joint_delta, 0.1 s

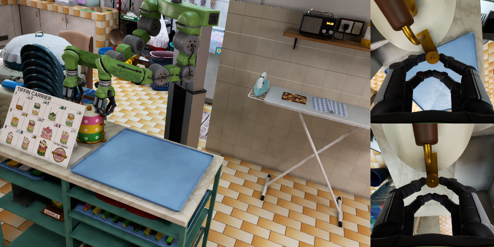R joints -20 55 1 56 123 144 114, 642 5 1004, 0 0 -100, 88 47 0, 21, tips 18 -18 146, 18 19 147, -18 5 143, -18 -6 143. L joints -2 -4 83 33 122 145 131, 541 187 1002, 0 0 -100, -99 -12 0, 19, tips 19 18 145, 18 -17 146, -18 -5 141, -18 5 141. Torso joints 757. Base. Camera 1157 1604 1761, -56 -69 -46, -81 58 11

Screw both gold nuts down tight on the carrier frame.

R500503495504498504499485t500518492i500475489m500489494r500513494 L501510516464518481421485t499472486i500538479m500524485r500476485 T499 B500500500
